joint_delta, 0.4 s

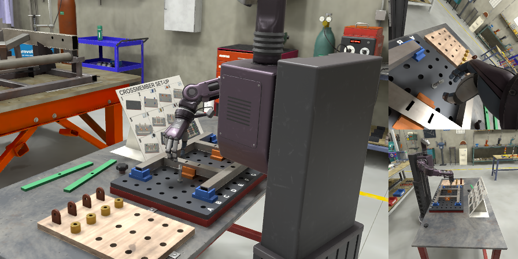R joints 85 44 -103 100 117 -54 -64, 431 -79 103, 0 -2 -100, -27 96 -2, 35, tips 13 16 104, 20 63 105, 5 63 105, -9 34 55, -18 33 49. Torso joints 695. Base. Camera -511 720 588, 70 -64 -31, -67 -74 3

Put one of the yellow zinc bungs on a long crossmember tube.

R519337478472472574633499t500500500i500500500m500499501r500500500l500500500 T497 B500500500
